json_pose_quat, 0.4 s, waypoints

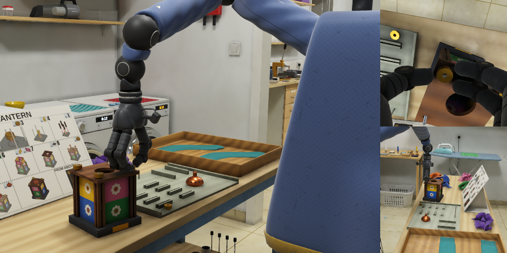R 595 92 158, -1 0 -100, -14 99 0, 27, tips 0 -25 158, 15 24 160, -15 24 160. Camera -242 975 506, 58 -79 -19, -80 -59 2
{"arm": {"position": [0.595, 0.092, 0.158], "rotation": [0.005, 0.069, -0.998, -0.002], "gripper": 0.027, "thumb": [0.000, -0.025, 0.158], "index": [0.015, 0.024, 0.160], "middle": [-0.015, 0.024, 0.160]}}

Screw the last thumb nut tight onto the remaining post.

{"arm": {"position": [0.595, 0.092, 0.186], "gripper": 0.026, "index": [0.015, 0.023, 0.160], "middle": [-0.015, 0.024, 0.161]}}
